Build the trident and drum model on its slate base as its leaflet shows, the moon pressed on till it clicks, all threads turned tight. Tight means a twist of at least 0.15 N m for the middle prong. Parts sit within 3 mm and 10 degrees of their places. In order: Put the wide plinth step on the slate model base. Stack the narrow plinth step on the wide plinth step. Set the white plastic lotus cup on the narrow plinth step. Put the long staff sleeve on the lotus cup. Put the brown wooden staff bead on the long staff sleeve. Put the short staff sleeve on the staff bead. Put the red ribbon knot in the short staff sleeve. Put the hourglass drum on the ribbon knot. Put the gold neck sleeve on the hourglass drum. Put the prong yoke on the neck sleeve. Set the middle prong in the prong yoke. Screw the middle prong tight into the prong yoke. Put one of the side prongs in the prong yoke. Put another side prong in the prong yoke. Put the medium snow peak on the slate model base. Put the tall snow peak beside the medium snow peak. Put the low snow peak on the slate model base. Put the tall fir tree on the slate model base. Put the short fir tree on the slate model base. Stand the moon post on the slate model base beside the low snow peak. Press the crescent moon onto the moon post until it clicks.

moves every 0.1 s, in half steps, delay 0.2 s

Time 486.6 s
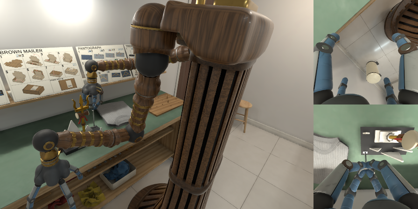C527 R405652522499600497400499498007t500488677i512499677m498514677r486502677e493580582 L407683381500600500558500582195t500610679i610500679m500390679r390500679e483643446

hold
hold
hold
hold
hold
R504500501
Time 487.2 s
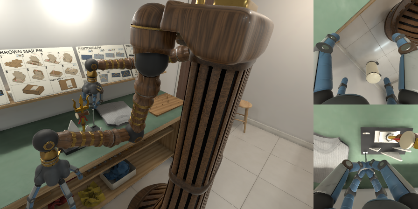C527 R405650522499600497400499498007t500488677i512499677m498514677r486502677e493580583 L407682381500600500558500582195t500610679i610500679m500390679r390500679e483643446

R504502501
R504506501
R502510500
R502508500
R502504498
hold
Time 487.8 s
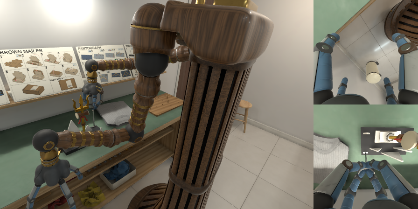C527 R405652523499600497400499498007t500488677i512499677m498514677r486502677e493581582 L407682381500600500558500582195t500610679i610500679m500390679r390500679e483643446

R504502501
R504502501
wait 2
Rt500506497i491501495m501491495r509499495
Rt500499500i499500500m500499500r501500500
Ri501500500m500501500r499500500
Rt500499500i501500500m500501500r499500500
Rt500498499i502500499m500502499r498500499
Rt500497499i503500499m500502499r498499499
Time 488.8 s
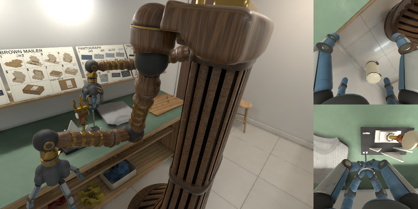C527 R405652522498600497400498498010t500486678i513498678m498515678r484502678e493581582 L407682381500600500558500582195t500610679i610500679m500390679r390500679e483643446

Rt500491500i509501500m501508500r492498500
Ri509501502m502509502r491498502
Rt500494502i507501502m502506502r494499502
Rt500498501r498499501
hold
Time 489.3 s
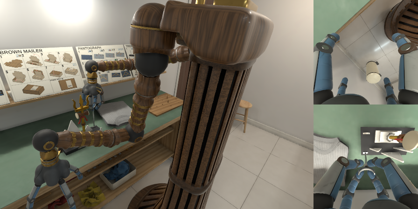C527 R405652522499600497400498498027t500477678i522499678m499523678r476501678e493581582 L407682381500600500558500582195t500610679i610500679m500390679r390500679e483643446

hold
hold
hold
hold
R502488500e495488503
R504474501
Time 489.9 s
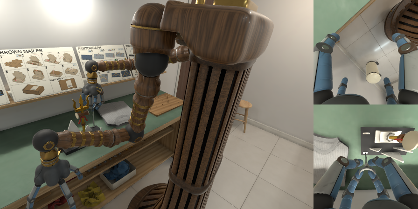C527 R405652522499600497400498498029t500476678i523499678m500524679r475500679e493581582 L407682381500600500558500582195t500610679i610500679m500390679r390500679e483643446

R508448499
R514426499
R529414499e502464521
R543412500e509464526
R556416496e517472528
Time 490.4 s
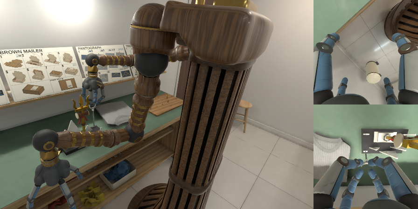C527 R407640522498600497400498498029t500476678i523499678m500524679r475500679e493576585 L407683381500600500558500582195t500610679i610500679m500390679r390500679e483643445

R564428496e520478526
R566450496e524488525
R562472495e524480527
R547492497e518474524
R533502498e513478519
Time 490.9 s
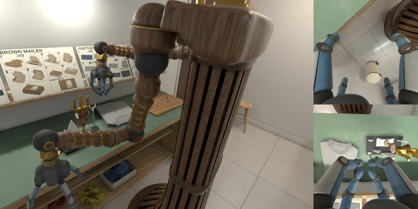C527 R422622521497600497400497498029t500476678i523499678m500524679r475500679e498569593 L407682381500600500558500582195t500610679i610500679m500390679r390500679e483643445

R521506498e508492510
R510504500
hold
hold
hold
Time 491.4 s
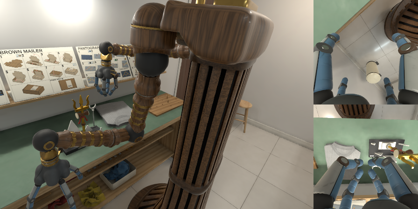C527 R428622521498600497400498498029t500476678i523499678m500524679r475500679e501565597 L407682381500600500558500582195t500610679i610500679m500390679r390500679e483643446

hold
hold
hold
hold
hold
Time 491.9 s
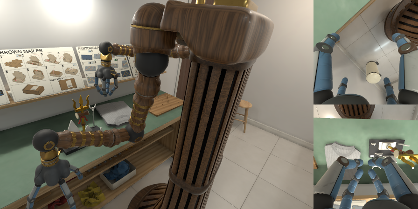C527 R428622521498600497400498498029t500476678i523499678m500524679r475500679e501565597 L407682381500600500558500582195t500610679i610500679m500390679r390500679e483643446

hold
hold
